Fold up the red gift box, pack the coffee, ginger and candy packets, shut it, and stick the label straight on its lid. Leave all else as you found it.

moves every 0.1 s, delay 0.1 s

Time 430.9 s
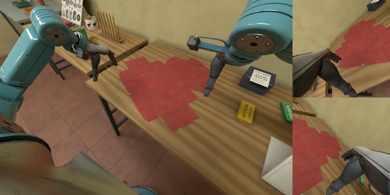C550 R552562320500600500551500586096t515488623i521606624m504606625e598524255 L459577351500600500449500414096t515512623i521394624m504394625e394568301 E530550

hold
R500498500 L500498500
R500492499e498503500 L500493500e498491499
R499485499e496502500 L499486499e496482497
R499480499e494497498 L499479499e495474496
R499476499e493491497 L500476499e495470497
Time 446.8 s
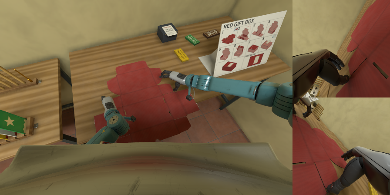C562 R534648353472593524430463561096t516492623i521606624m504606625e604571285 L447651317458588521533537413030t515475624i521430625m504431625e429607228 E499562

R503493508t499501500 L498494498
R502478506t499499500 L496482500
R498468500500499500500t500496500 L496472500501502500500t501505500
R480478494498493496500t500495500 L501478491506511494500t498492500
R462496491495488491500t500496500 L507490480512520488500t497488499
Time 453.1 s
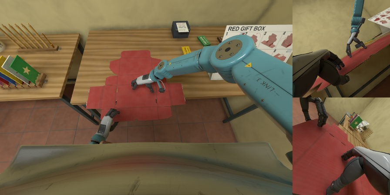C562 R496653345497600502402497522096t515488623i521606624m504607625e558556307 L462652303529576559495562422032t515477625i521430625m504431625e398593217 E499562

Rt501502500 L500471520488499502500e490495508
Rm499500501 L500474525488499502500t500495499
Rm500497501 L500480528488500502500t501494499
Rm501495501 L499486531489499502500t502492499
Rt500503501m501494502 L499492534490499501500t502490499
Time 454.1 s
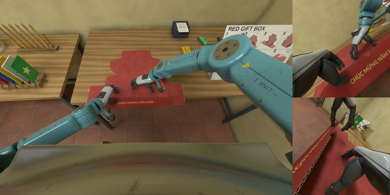C562 R496654346499600501403499523096t516487622i521606624m502615623e557556307 L462642330524593527493530405031t515476625i521430625m504431625e393591247 E499562

Rt500507501m503484504 L497515519497500501500
Rt499507501m503482504 L498512512t501489498
Rm504480504 L498509504501499501500e502502500
Rm504479504 L498502493504498500500t500485497e498502487
Rm504477504 L498496482507498499500t500485497
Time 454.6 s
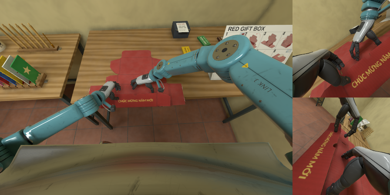C562 R496654346499600502403499523096t516487622i521606624m503614623e556556308 L461643333524594524492527404033t517479625i521430625m504431625e393590250 E499562

Rm503476504 L499491476508498499500t499488497
Rm503475504 L500493472508498500500
Rm503474503 L500500470508499500500t499497499
Rt498506501m502473503 L496507472507499500500t499500500
Rm502473503 L486513480505498502500t499503501e498497473
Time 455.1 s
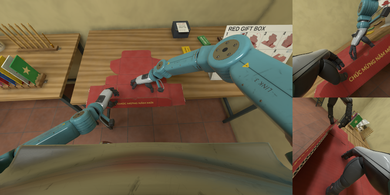C562 R496653346498600502403498523096t516488622i521606624m505610624e557556307 L461640317525589538494540409021t516466622i521430625m504431625e392591232 E499562

Rm502474503 L477515488503498504500t499505501
Rt498506501m502474503 L471516493502497505500t499507502
L474515495502498505500t500507501
L485509498501499503500t500505501
Rm501476502
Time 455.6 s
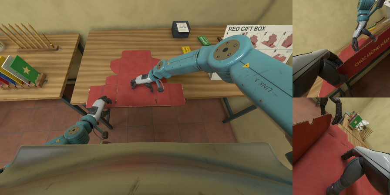C562 R495653346498600502403497523096t515489622i521606624m505606625e557556307 L449646313517589542494544410029t515474624i521430625m504431625e390588224 E499562

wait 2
Rm500477502
hold
L501500501
L502500501
Rm501477503
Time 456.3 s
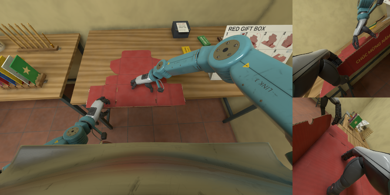C562 R495653346498600502403497523096t515489622i521606624m504606625e557556307 L450646313517589542495544410030t515475624i521430625m504431625e390588224 E499562

Rt500505501
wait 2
Rm501478502
hold
Rt501504501m500479502 L499501501
L491505499500499502500
L479511498501498504500
L478507508502498503500
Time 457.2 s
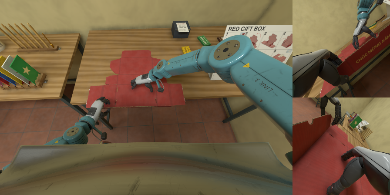C562 R495653346497600502403497522096t515489622i521606624m504605626e557556307 L446648313514589543495544411030t515475624i521430625m504431625e390588223 E499562

L485498522502499501500
Rt502504501m501480502 L495492533500499499500e496501525
L504491536498500496500e497501532
L512492535495501494500
L519493531492501493500
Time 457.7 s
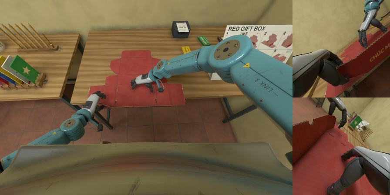C562 R495653346497600502403497522096t515490622i521606624m504605626e557556307 L443645325516589543497544410031t515477624i521430625m504431625e389588235 E499562

Rm501481502 L526495525490502492500
Rt502504501 L531497518489503492500
L534500509487504492500t501498500
L535502502486504492500
L534505494486504494500
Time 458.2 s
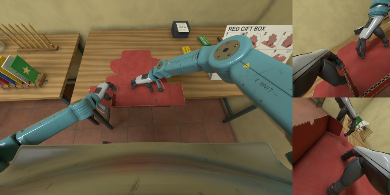C562 R495653346497600502403497522096t515490622i521606624m504605626e557556307 L459644334530592524497526404031t514476624i521430625m504431625e392588252 E499562

Rt502504501m500482502 L532508487486504497500
L526509483488504499500e506500515
L518509481490504500500
L510507486
Rt503504501 L505503494497501500500
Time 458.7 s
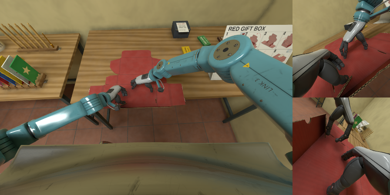C562 R495653346497600502403497522096t515490622i521606624m504606625e557556307 L472648325534594502491506401029t515474624i521430625m504431625e395589257 E499562

L508498505501500499500t501501500
Rm500483502 L516493515504499498500
L513489524508499501500
L502486530510499506500t501501500
L486486532511501512500t500501500
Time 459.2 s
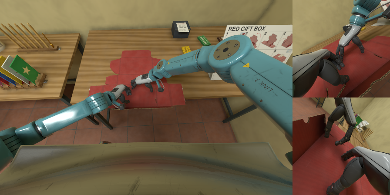C562 R495653346498600502402497522096t515490622i521606624m504606625e557556307 L477644331534594509492513401030t516475624i521430625m504431625e400591261 E499562

L473488530511504515500
L466489529510506517500t499500500
L464490528509506518500
Rm500483502 L474493520507504513500
hold
